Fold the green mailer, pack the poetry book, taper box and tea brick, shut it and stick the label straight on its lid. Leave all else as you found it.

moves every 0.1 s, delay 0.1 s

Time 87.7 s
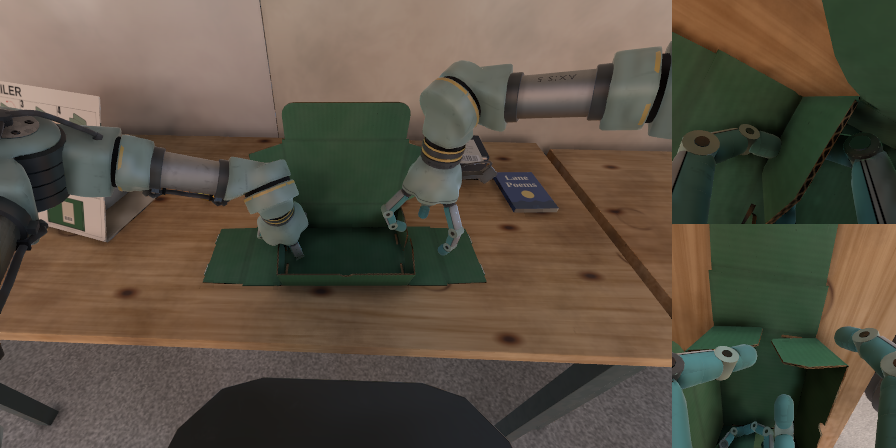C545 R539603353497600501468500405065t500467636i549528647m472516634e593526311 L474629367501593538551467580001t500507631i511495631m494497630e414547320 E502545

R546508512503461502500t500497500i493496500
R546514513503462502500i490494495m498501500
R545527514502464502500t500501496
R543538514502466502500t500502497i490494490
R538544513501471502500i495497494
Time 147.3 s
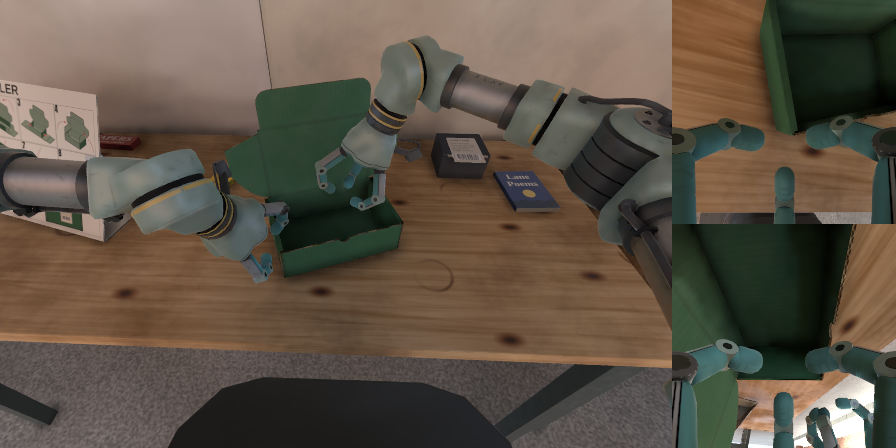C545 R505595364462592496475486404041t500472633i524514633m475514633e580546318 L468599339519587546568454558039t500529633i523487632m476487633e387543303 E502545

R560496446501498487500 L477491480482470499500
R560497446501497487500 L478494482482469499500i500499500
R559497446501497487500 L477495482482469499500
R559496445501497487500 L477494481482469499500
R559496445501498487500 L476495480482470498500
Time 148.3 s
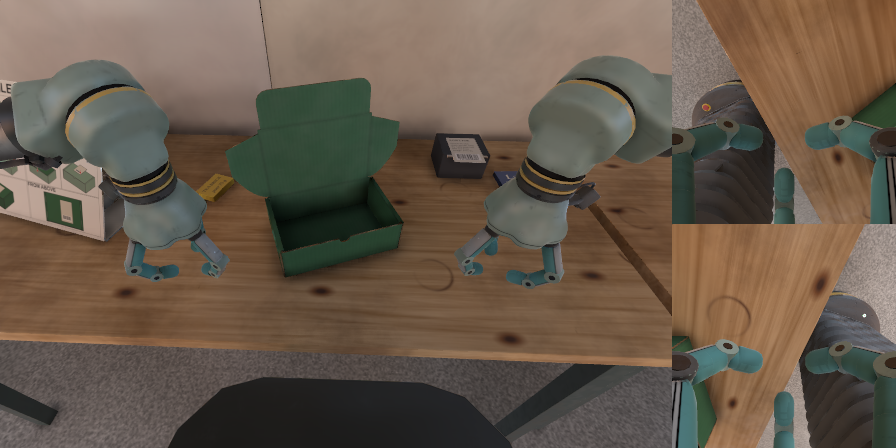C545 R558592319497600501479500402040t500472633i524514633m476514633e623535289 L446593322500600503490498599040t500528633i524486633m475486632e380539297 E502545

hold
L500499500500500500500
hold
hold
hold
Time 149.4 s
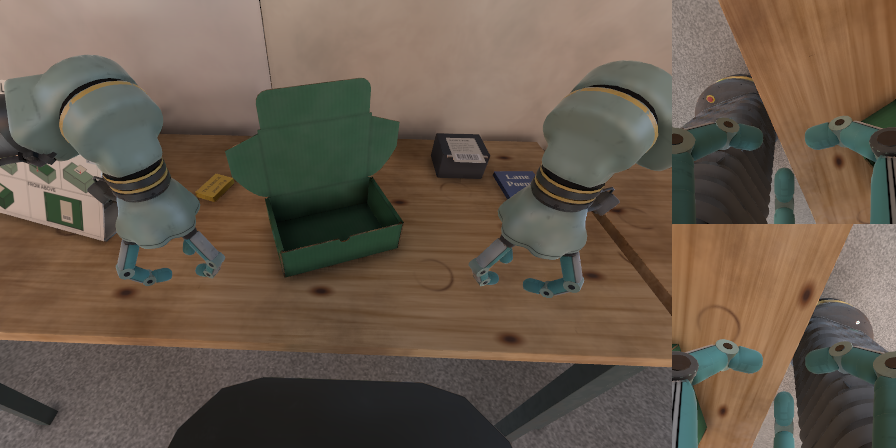C545 R560592317500600500479500402040t500472633i524514633m476514633e624534287 L445592321500600500486500599040t500528633i524486633m475486632e380539296 E502545

B503491510
L500499499 B509478526
B516463544
B521452557
B525444565
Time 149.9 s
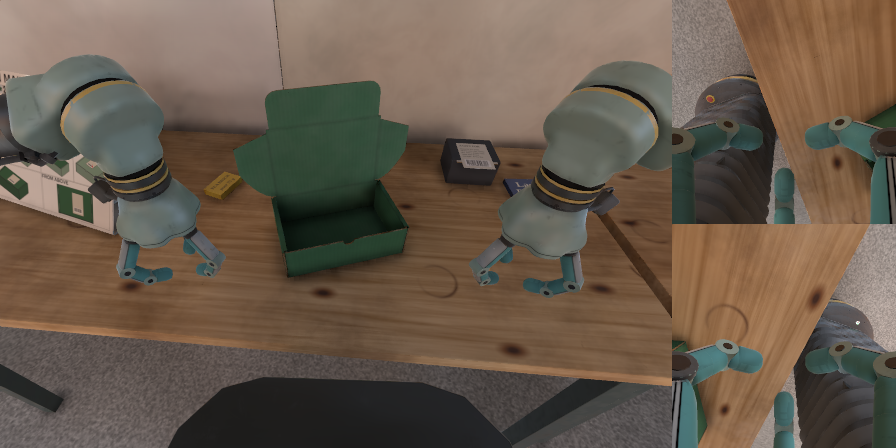C545 R561592318501600501480501402040t500472633i524514633m476514633e626535288 L446593321501600500486500599040t500528633i524486633m475486632e382540298 E502545

B526442568
B525445565
B521453556
R496497498 B516465543
B509479526
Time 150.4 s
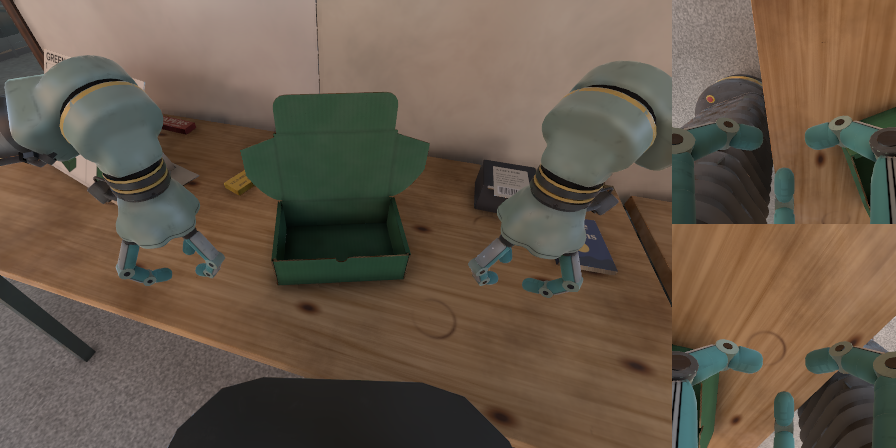C545 R559593317499600500479500402040t500472633i524514633m476514633e622534287 L445592321500600500486500599040t500528633i524486633m475486632e378540296 E502545

hold
hold
hold
hold
hold
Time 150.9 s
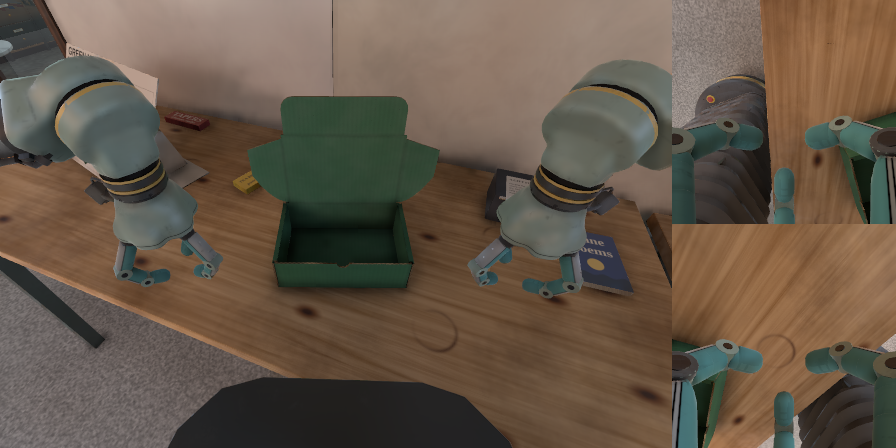C545 R560592317500600500480501402040t500472633i524514633m476514633e624534288 L445592320500600500486500599040t500528633i524486633m475486632e380540296 E502545

hold
hold
hold
hold
hold
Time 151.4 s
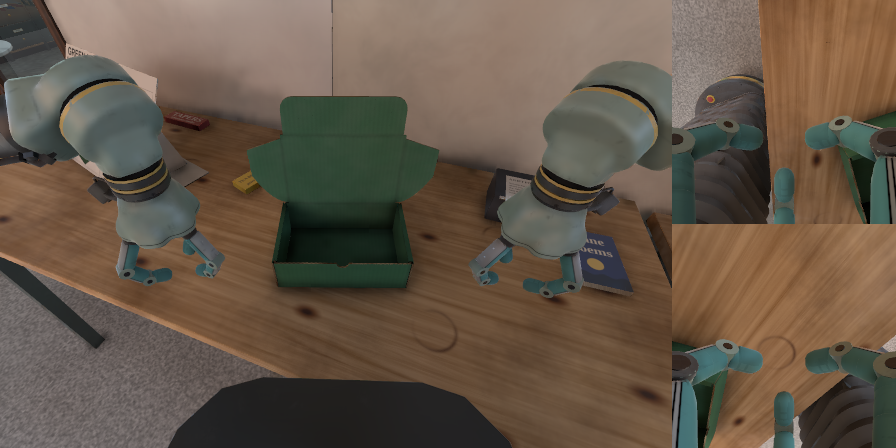C545 R560592317500600500479500402040t500472633i524514633m476514633e624534287 L445593321500600500486500599040t500528633i524486633m475486632e380539296 E502545

hold
hold
Rt500499501i502500501m498501501
Rt500489509i510506509m490506509
Rt500472515i527515515m473516515
Rt500461513i535520513m465520513
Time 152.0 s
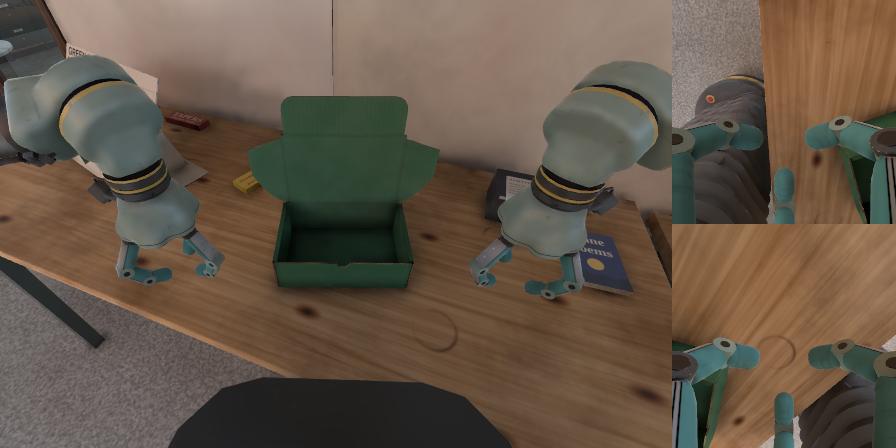C545 R560592317500600500479500402054t500465639i530518639m470518639e624534287 L445592321500600500486500599040t500528633i524486633m475486632e380539296 E502545

Rt500463505i531518505m469518505
Rt500475499i521512499m480511500
Rt500486498i512507498m488507498
Rt500494498
Rt500498499
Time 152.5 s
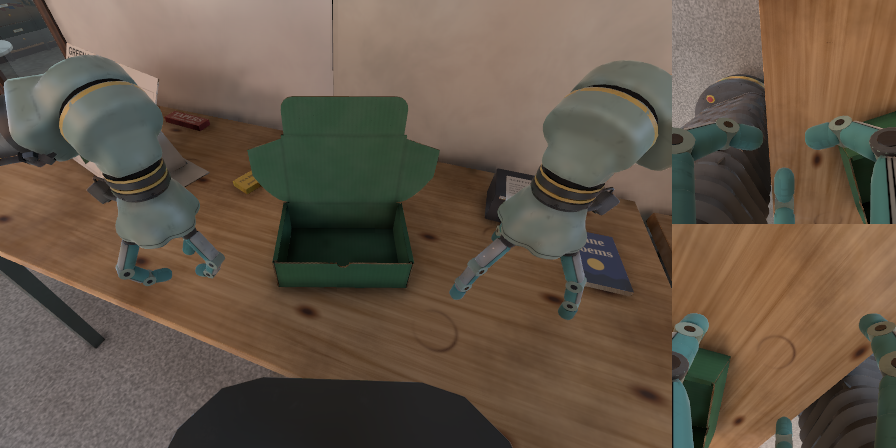C545 R560592317500600500479500402142t500419647i570540647m430540647e624534287 L445592321500600500486500599040t500528633i524486633m475486632e380539296 E502545

R510500505
R532503517500501500500
R554506530500502500500
R567507536500503500500
R570508538
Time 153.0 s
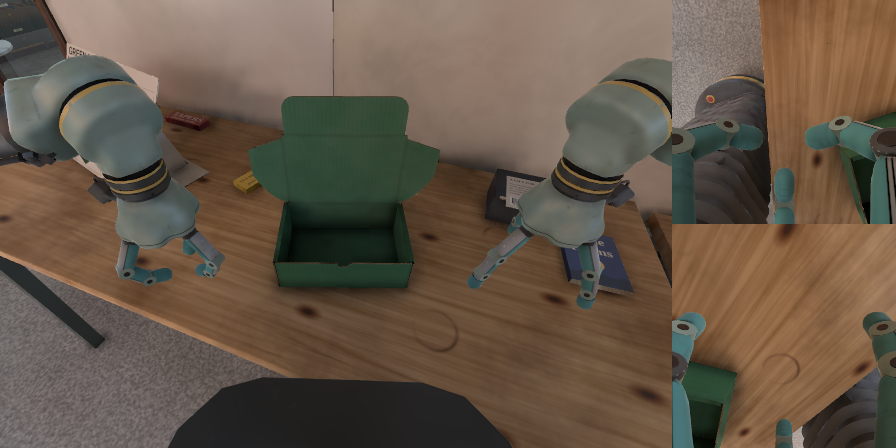C545 R571594324500600500478500402142t500418646i571541647m429541647e628536283 L445593321500600500486500599040t500528633i524486633m475486632e380539296 E502545

R570507538500502500500
R569508539501502499500
R569507538501503499500
R569507538501503499500
R569507538
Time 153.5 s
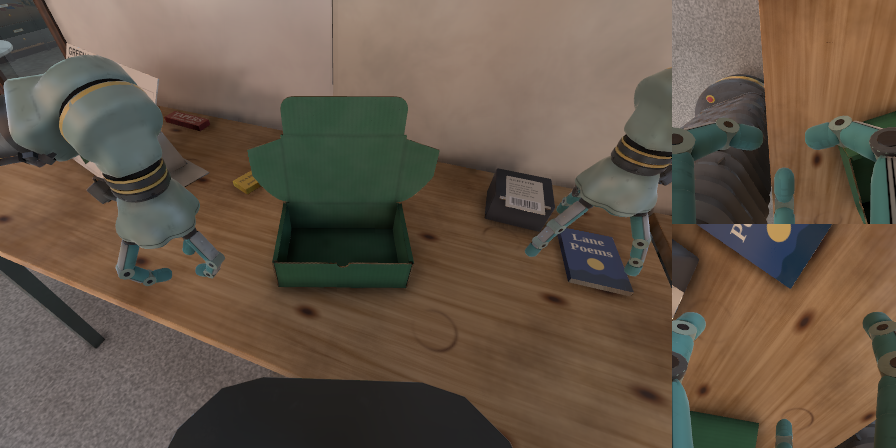C545 R601597341499600500475500403142t500418646i571541647m429541647e632539277 L445592321500600500486500599040t500528633i524486633m475486632e380539296 E502545

R567509539500502499500
R565512538501502499500
R554520532501502499500
R536533521
R517538510
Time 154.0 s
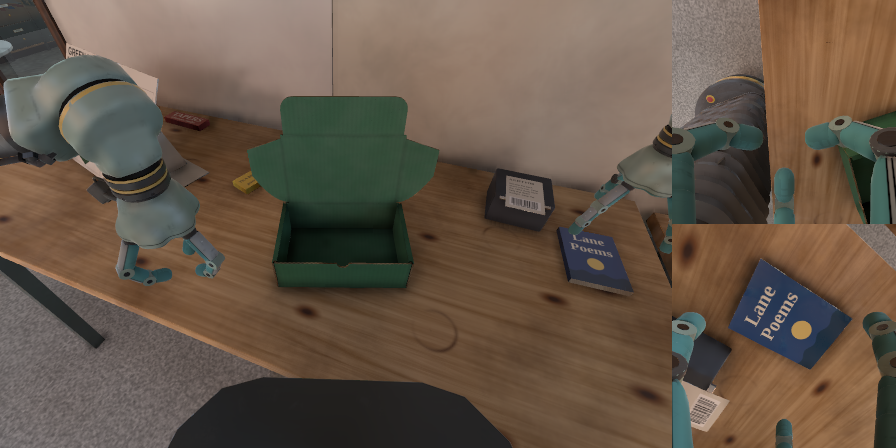C545 R629604357499600499471499404142t500418646i571541647m429541647e627541285 L445592321500600500486500599040t500528633i524486633m475486632e380539296 E502545

R505527503
hold
hold
hold
hold
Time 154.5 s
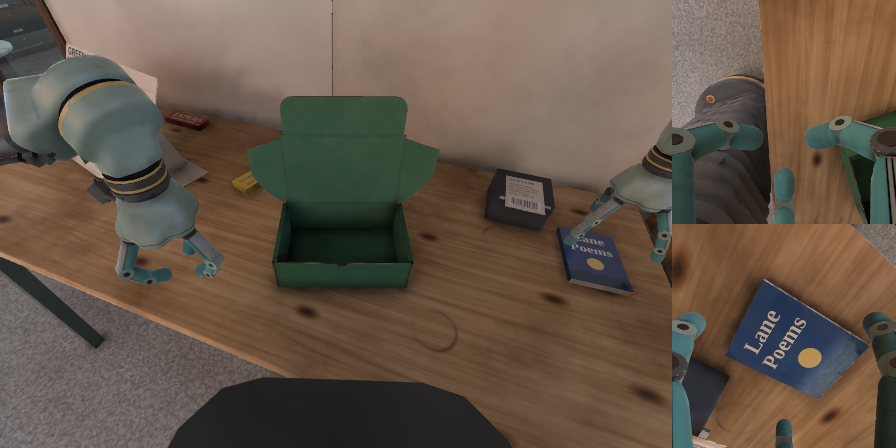C545 R632613359500600500471500404142t500418646i571541647m429541647e625547288 L445592321500600500486500599040t500528633i524486633m475486632e379539296 E502545

hold
hold
R498499499
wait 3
R499510497500501500500
R500522494
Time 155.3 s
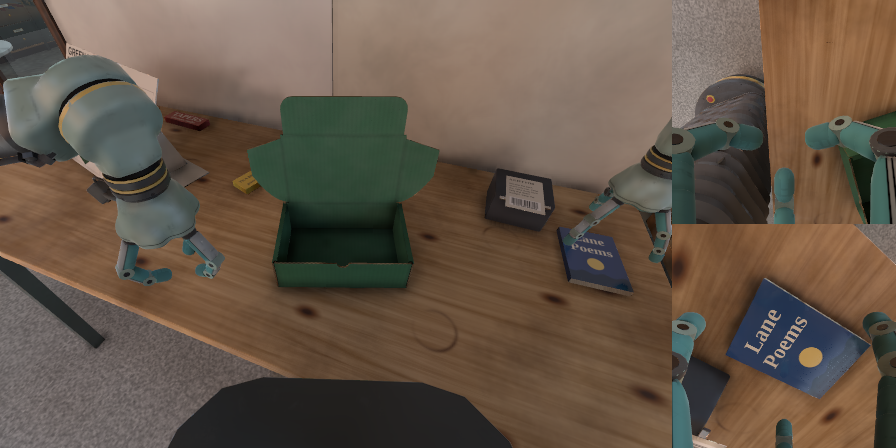C545 R632613359500600500471500404142t500418646i571541647m429541647e625547288 L445592321500600500486500599040t500528633i524486633m475486632e380539296 E502545

R501529493
R501525495500501500500
R500521498
R499517498
R499511499
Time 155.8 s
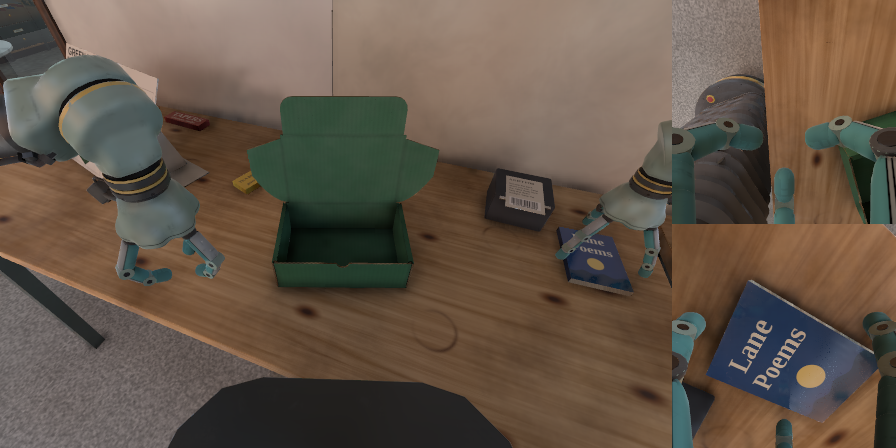C545 R632623357500600500470500405142t500418646i571541647m429541647e626552288 L445592321500600500486500599040t500528633i524486633m475486632e379539296 E502545

hold
hold
hold
Rt500506500i495497500m504497500
hold
Rt500505500m504498500
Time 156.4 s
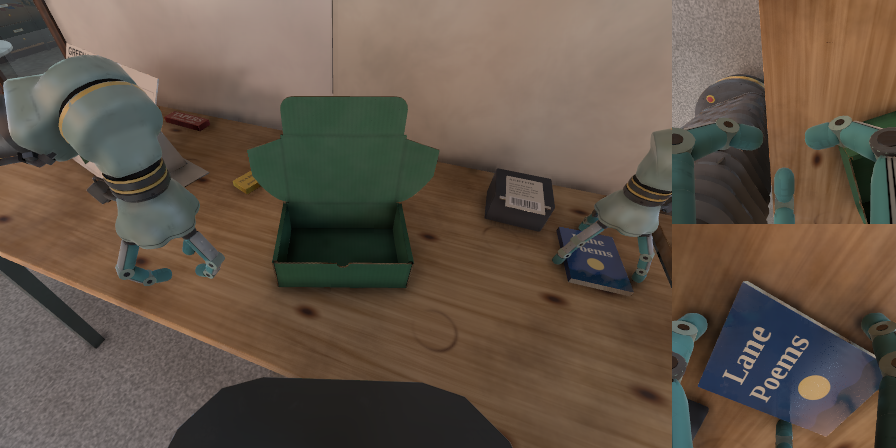C545 R632626357500600500470500405142t500421647i569540647m431540647e626554288 L445592321500600500486500599040t500528633i524486633m475486632e380539296 E502545

Rt500504500i497498500m504498500
Ri496498500m504498500
Rt500503500i496498500m504498500
Rt500503500i496498500m504498500
Rt500503500i496498500m504498500
Rt500503500i496497500m499500500
Rt500503500i496497500m499501500
Rt500503500i495497500
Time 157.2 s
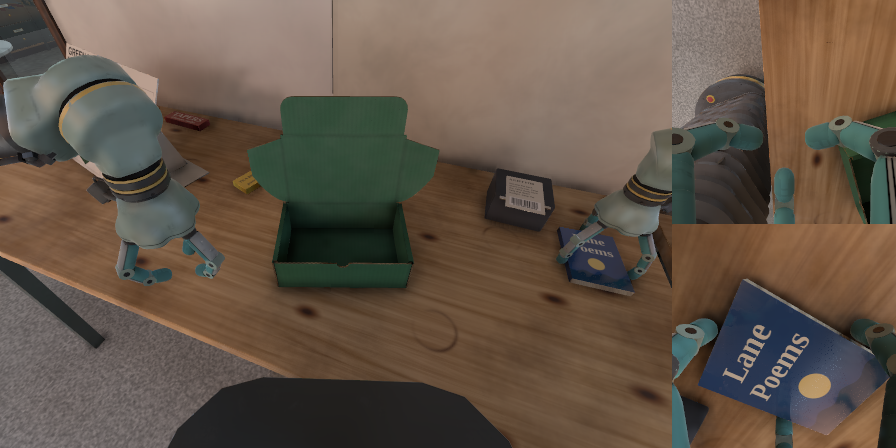C545 R632626357500600500470500405126t500429646i561535646m438536647e626554288 L445592321500600500486500599040t500528633i524486633m475486632e380539296 E502545

Rt500503500i495497500
Rt500503500i495497500
Rt500503500i495497500
Rt500501501i496498501m503498501
Rt500504502i491495502m509494502
Rt500509502i486492502m515491503
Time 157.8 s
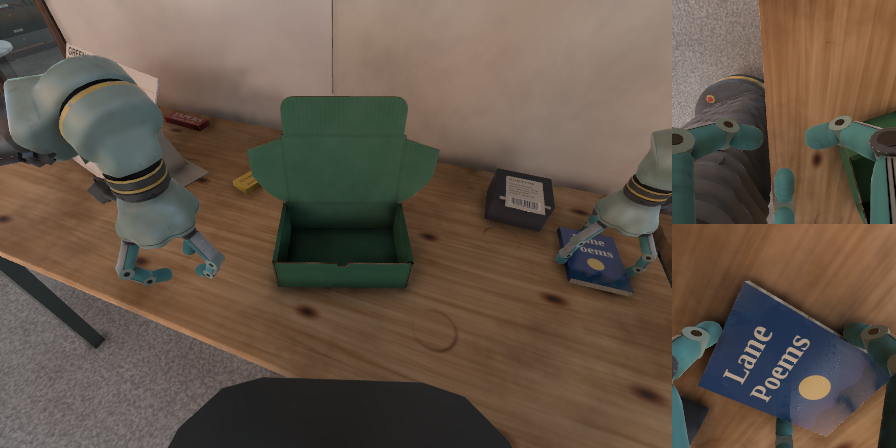C545 R632626357500600500470500405120t500433647i556532646m438536647e626554288 L445592321500600500486500599040t500528633i524486633m475486632e380539296 E502545

Rt500510501i485492501m515492502
R499500499
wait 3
R499486499
R499470499
R499448499
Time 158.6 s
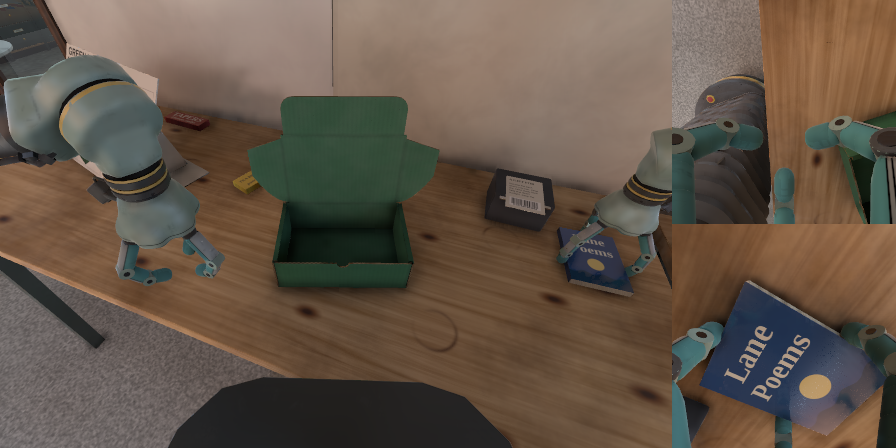C545 R632626357500600500470500405116t500435647i556531647m439534647e626553288 L445592321500600500486500599040t500528633i524486633m475486632e380539296 E502545

R495437498500501500500
R480436497500507500500
R460446497500513500500
R440465496500519500500m514495502
R427482495500523500500e493489507
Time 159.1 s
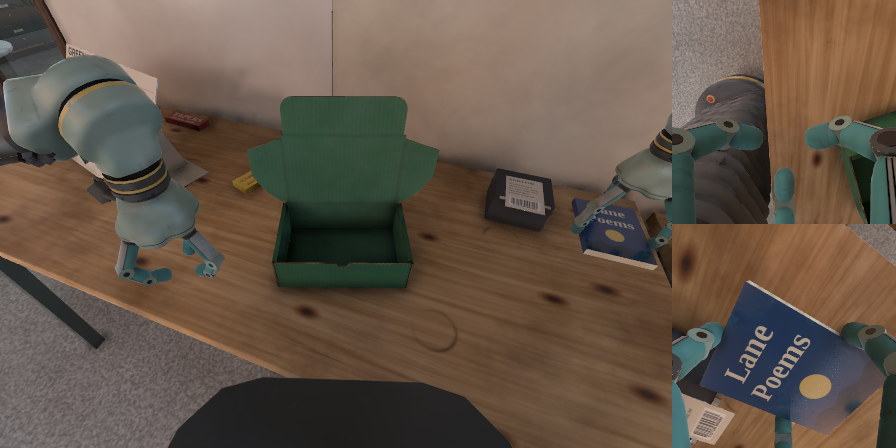C545 R627603357500600500464500407116t500435647i556531647m439534647e626541286 L445592321500600500486500599040t500528633i524486633m475486632e379539296 E502545

R421494494499526500500
R419497494499527500500
R419498494500527500500
R419498494500527500500
R419499495500527501500
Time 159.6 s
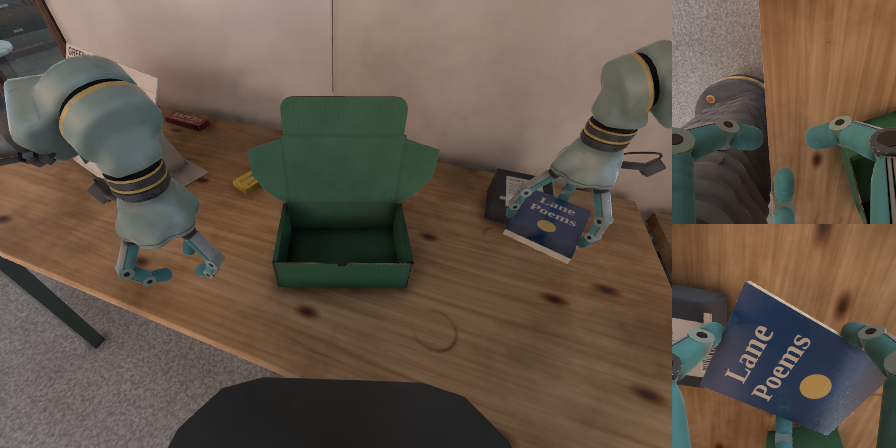C545 R594598355501600500432500426116t500435647i556531647m440534647e623539290 L445592321500600500486500599040t500528633i524486633m475486632e380539296 E502545

R419498495500527501500
R420499494500527501500
R420498494500527500500
R420498494500527501500t500507501i484494501m514495502
R420498495500527501500
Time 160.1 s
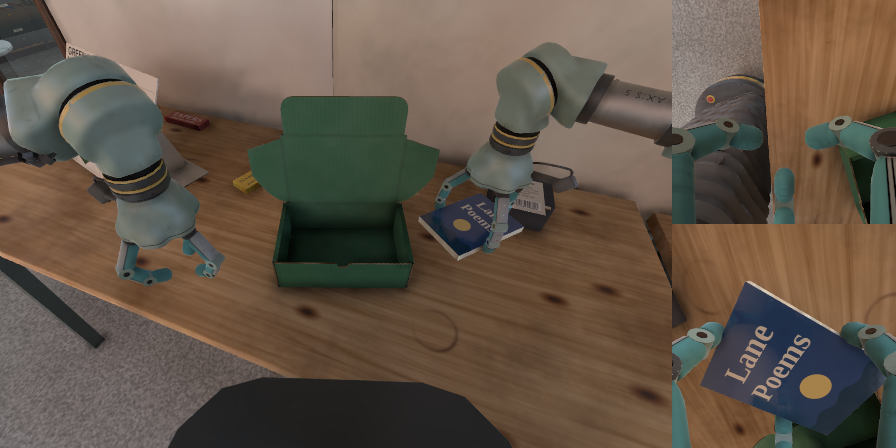C545 R560599353501600500409501458116t500435647i556531647m440534647e609541303 L445593321500600500486500599040t500528633i524486633m475486632e380539296 E502545

R420498495500527501500
R421498497500525500500
R421498504500519500500
R425500511500513500500
R436508515
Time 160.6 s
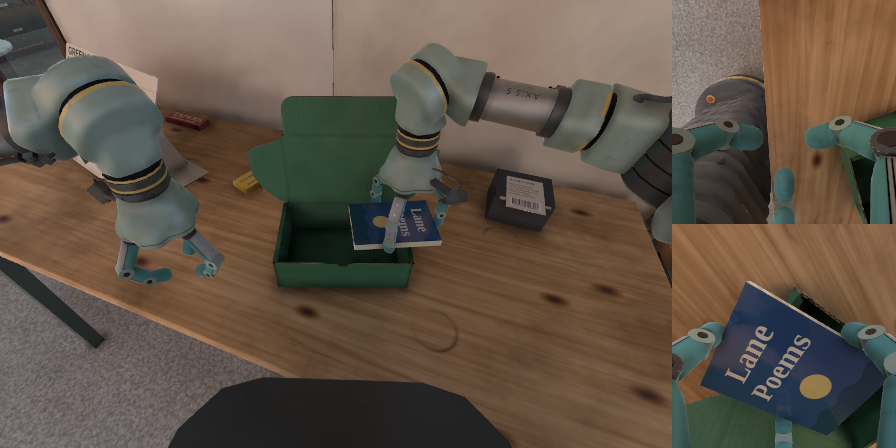C545 R525598352501600499400501495116t500435648i555531647m440534647e586543316 L445593320500600500486500599040t500528633i524486633m475486632e380539296 E502545

R452518513
R473531508
R490538504m515495502
R499543500
R502542499
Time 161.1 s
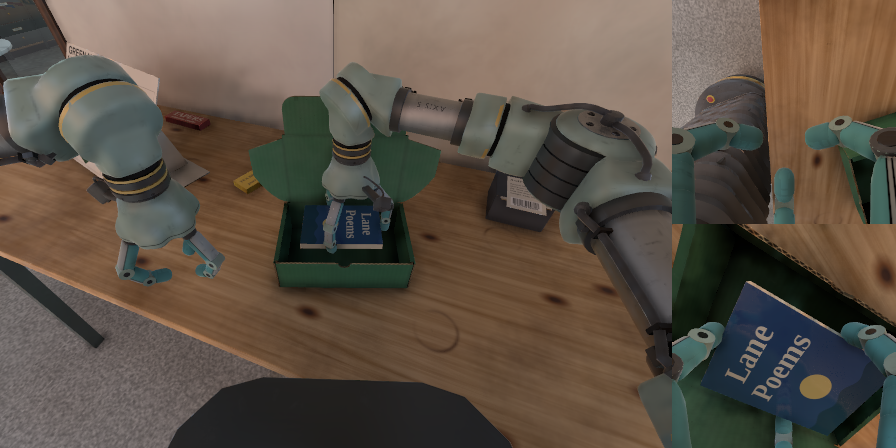C545 R505608357501600499400501500116t500435648i555531647m440535647e567549322 L446593320500600500486500599040t500528633i524486633m475486632e381539296 E502545

R501535498
R501527499
R501519498
R501514499
R501508499
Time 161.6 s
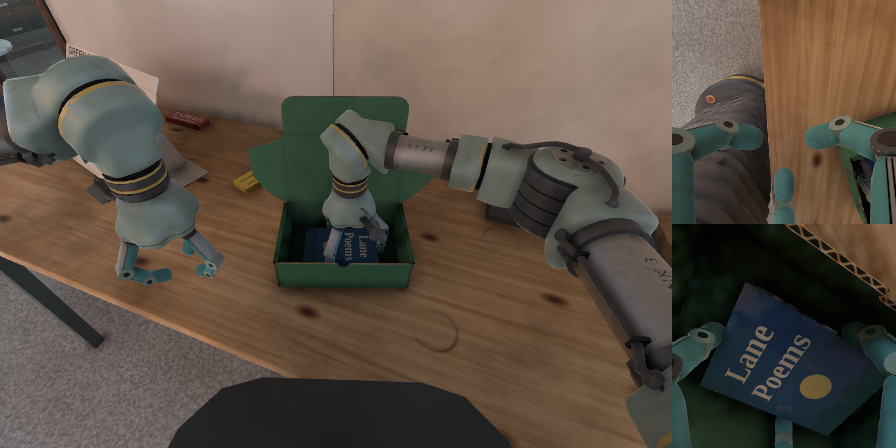C545 R505623357500600500400500500116t500435648i556531647m440535647e566559321 L445593320500600500486500599040t500528633i524486633m475486632e380539296 E502545

hold
hold
hold
R500499499t500503500i492497501m508498501
R499499500t500500501i500500501m500500501
Rt500498500i501501500m499501500
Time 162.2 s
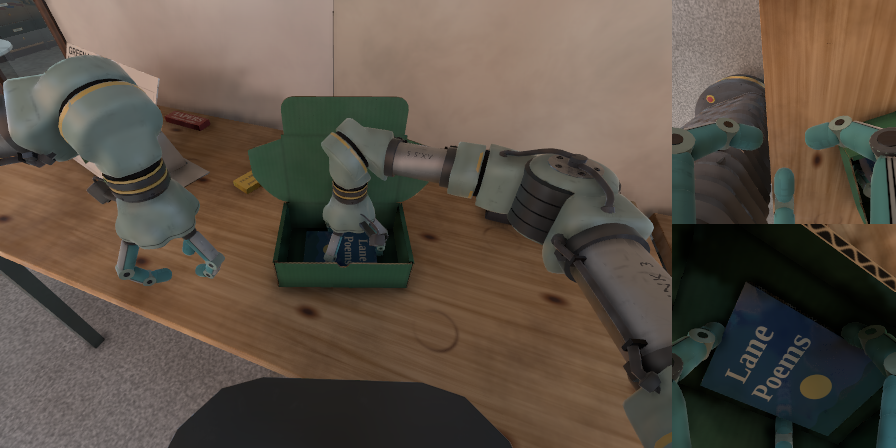C545 R505625357500600500400500500116t500435648i556532647m439535647e566561321 L445593321500600500486500599040t500528633i524486633m475486632e380539296 E502545

R500497500t500497500i502501500m498501500
R502486498t500496500i503502500m497502500
R503472498
R503455498t500497500i504503500m499501500
R502444497m502499500
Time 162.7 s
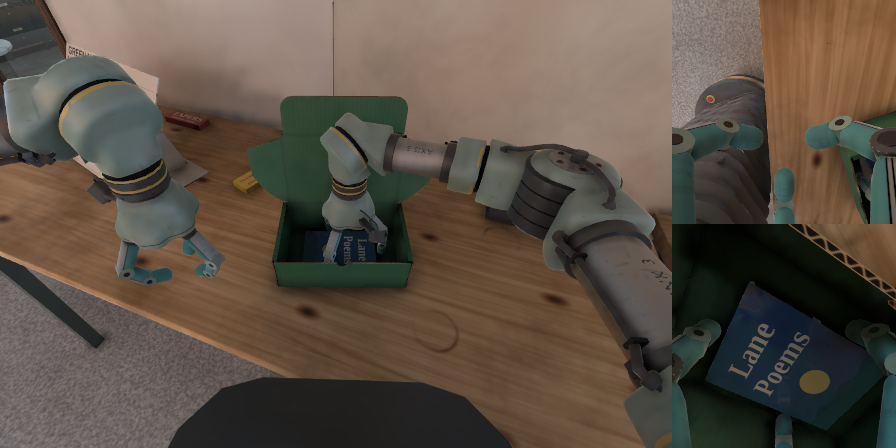C545 R505622357500600500400500500126t500430648i560534647m435537647e566558321 L445593320500600500486500599040t500528633i524486633m475486632e380539296 E502545

R501439492t500498499
R503442484500498500500
R514458473500490500500m500500499
R528474466500480500500
R541487464500472500500
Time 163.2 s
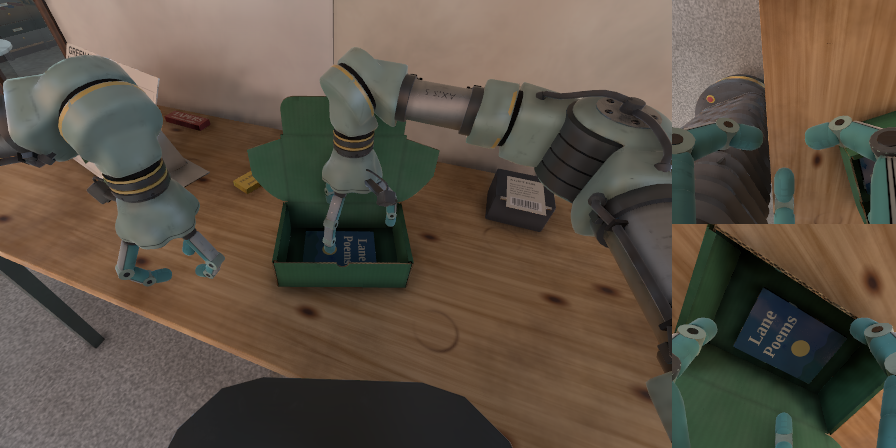C545 R506599353500600500400500497128t500428647i562536647m438536647e570543321 L445593320500600500486500599040t500528633i524486633m475486632e380539296 E502545

R546491467500468500500
R547493470499467500500
R546493471499467500500
R545493472499467500500
R545493472499467500500
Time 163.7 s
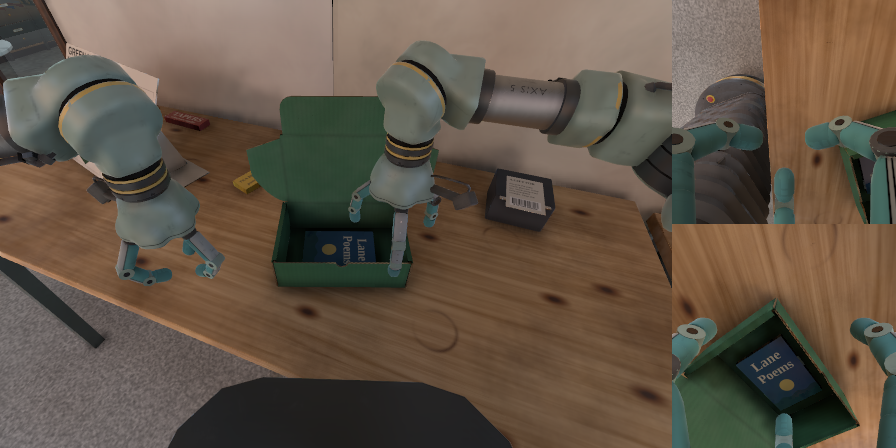C545 R525594339500600500411500453128t500428647i562536647m437536646e590538314 L445593321500600500486500599040t500528633i524486633m475486632e380539296 E502545

R546492472500467500500
R546492472500467500500
R546492471500467500500
R545493472499467500500
R545493472499467500500
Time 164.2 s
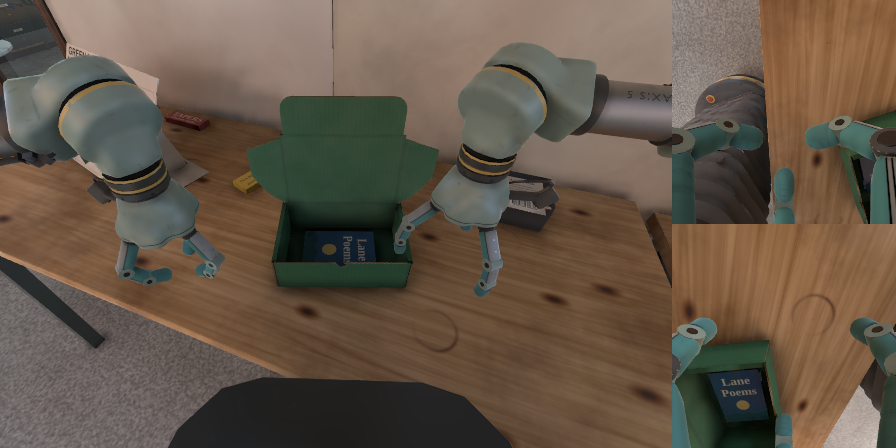C545 R544592327500600500444500417128t500428647i562536647m437536646e610535301 L445593321500600500486500599040t500528633i524486633m475486632e380540296 E502545

R542493473500469500500
R530495480500478499500
hold
hold
hold
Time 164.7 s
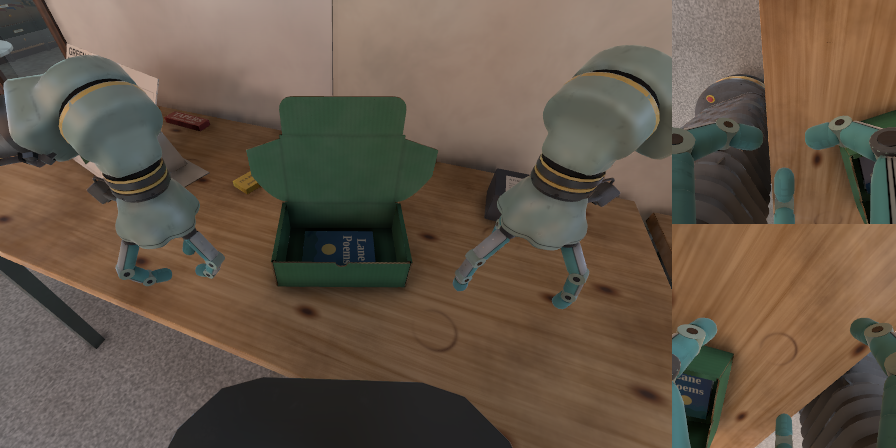C545 R559590318500600500480500402128t500428647i562536647m437536646e623533288 L445592321500600500486500599040t500528633i524486633m475486632e379540296 E502545

hold
hold
hold
R501499499
R502499499
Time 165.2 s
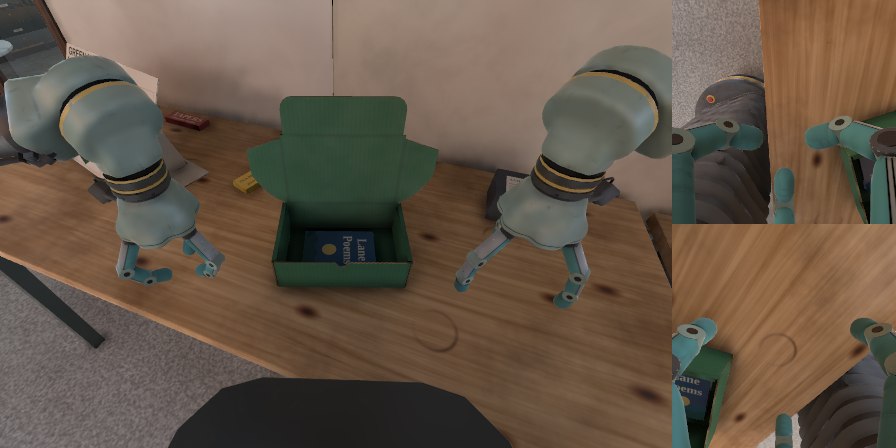C545 R560590318500600500480500402128t500428647i562536647m437536646e623533288 L445593321500600500486500599040t500528633i524486633m475486632e380540296 E502545

hold
hold
hold
R500498499
R500495499e500498501 L500495499e501497501
R500489499e500492501 L500490499e501491501
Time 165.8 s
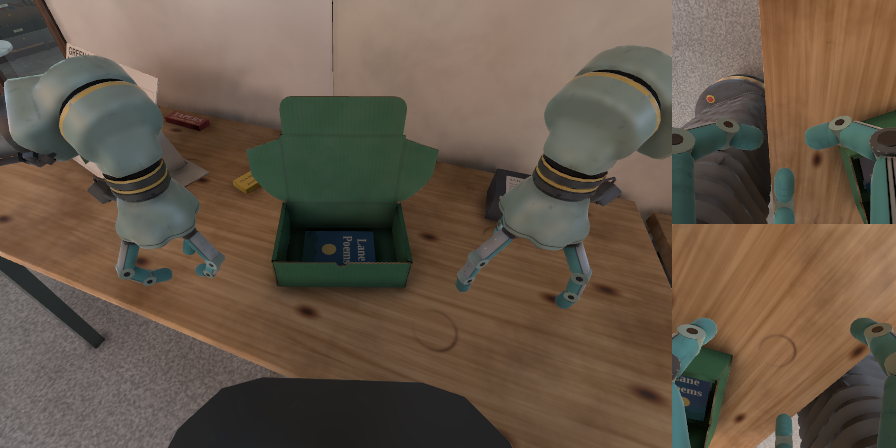C545 R560590318500600500480500402128t500428647i562536647m437536646e623533288 L445593321500600500486500599040t500528633i524486633m475486632e380539296 E502545

R500482499e500484501 L500481499e501483501
R500475499e499477501 L500475499e501477501
R500468498e499473500 L500468498e501473501
R500469498e499473501 L500469499e501473501
R500470499e499473501 L500470499e501473501
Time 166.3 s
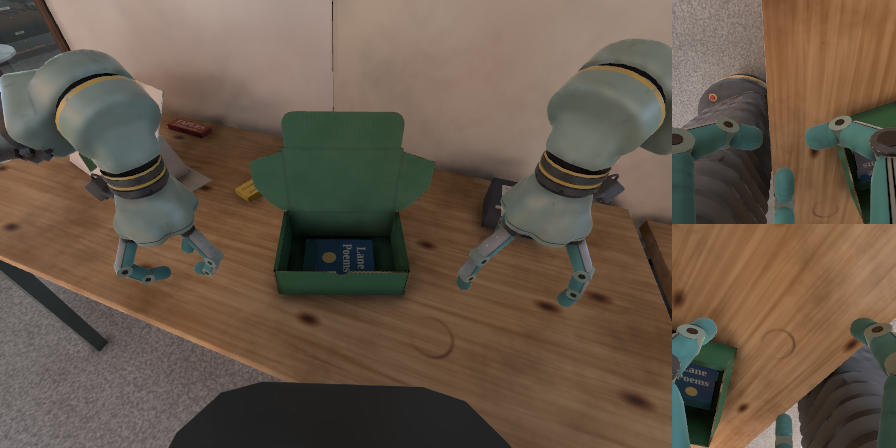C545 R560588318500600500480500402128t500428647i562536647m437536646e623533288 L445591321500600500486500599040t500528633i524486633m475486632e380540296 E502545

R500473499e499474501 L500473499e501474501
R500475500e499476501 L500475499e501476501
R499478499e499479502 L500478499e501479501
R499477499e499479502 L500477499e501479502
R500476498e499477502 L500476499e501477502
